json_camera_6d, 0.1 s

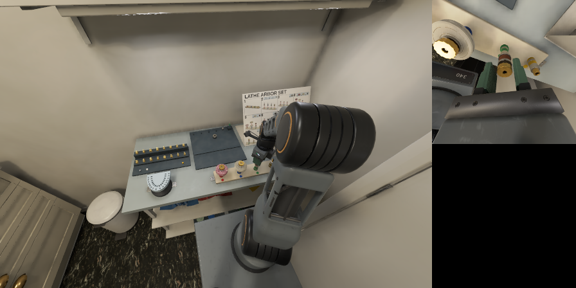R 208 74 690, 0 67 75, 66 -56 50, 34. Base. Camera 664, 0 -67 -75
{"arm": {"position": [0.208, 0.074, 0.690], "rotation": [-0.748, -0.495, 0.442, 0.664, -0.558, 0.498], "gripper": 0.034}, "base": [0.000, 0.000, 0.000]}

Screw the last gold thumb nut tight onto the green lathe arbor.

{"arm": {"position": [0.208, 0.074, 0.690], "rotation": [-0.972, -0.176, 0.157, 0.236, -0.725, 0.647], "gripper": 0.034}, "base": [0.000, 0.000, 0.000]}
